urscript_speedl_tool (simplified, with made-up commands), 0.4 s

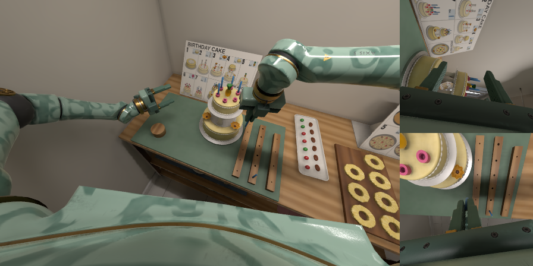R 174 364 295, 2 99 13, 99 0 -14, 6. L -138 419 478, 85 -1 53, -1 -100 0, 72. Base. Camera 614, 0 84 54, 100 0 0

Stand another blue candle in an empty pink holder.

right: speedl(in_tool([0.148, -0.138, -0.099, 0.02, -0.01, -0.02]), a=5)
right: rq_move(238)
left: speedl(in_tool([0.000, 0.000, 0.000, 0.00, 0.00, 0.00]), a=5)
left: rq_move(88)
set_base([0.000, 0.000, 0.000])
